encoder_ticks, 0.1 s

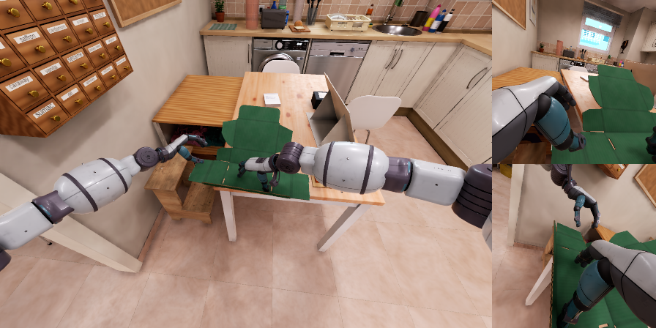R joints 92 39 -95 101 60 -35 13, 685 8 773, 3 6 -100, 53 84 7, 119, tips 21 -14 152, 30 130 154, 6 130 154. L joints 58 54 -52 87 103 -13 4, 808 260 819, 23 -71 -67, -96 -5 -27, 72, tips 21 -12 153, 30 -104 155, 6 -105 155. Torso joints 467. Base. Head 4 48. Camera 202 5 1425, 67 5 -74, 7 -100 0
3090,2491,970,3192,2730,1655,2195,119,21,-14,152,30,130,154,6,130,154,2713,2666,1453,3043,3218,1899,2092,72,21,-12,153,30,-104,155,6,-105,155,467,0,0,2048,2094,2593

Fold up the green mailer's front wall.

3117,2473,952,3155,2822,1662,2099,119,22,-15,152,30,130,154,6,130,154,2770,2645,1393,2997,3173,1884,2211,72,22,-12,153,30,-104,155,6,-105,155,467,0,0,2048,2096,2593
